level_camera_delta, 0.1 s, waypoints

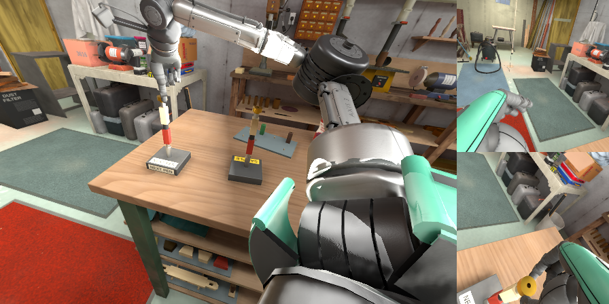R -175 158 500, 0 100 -1, -33 1 94, 11, tips 14 28 124, 15 66 126, 7 43 67, -10 42 59, -22 40 54. L -345 86 112, 10 66 75, 95 15 -27, 96, tips 15 12 123, 21 -106 124, 4 -106 125, -13 -107 122, -28 -104 102. Base. Head -52 30. Camera 1321, 5 56 83, 100 -9 0

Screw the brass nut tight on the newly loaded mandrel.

R499500500501532500489t501504500i501494499m500500500r501500501l500500500 L500500500 B500500500 E500500
